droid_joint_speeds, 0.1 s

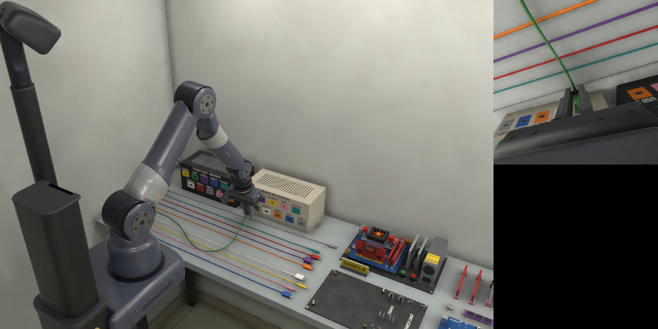R joints 10 51 93 6 22 -15, 551 -74 845, 26 0 -97, 1 100 0, 14. Torso joints 543. Base. Camera -652 -841 1825, 74 47 -48, 54 -84 -1

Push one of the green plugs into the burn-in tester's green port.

[-0.02, 0.04, -0.12, -0.04, 0.08, 0.06, 1.00, 0.000, 0.000, 0.000, 0.00]
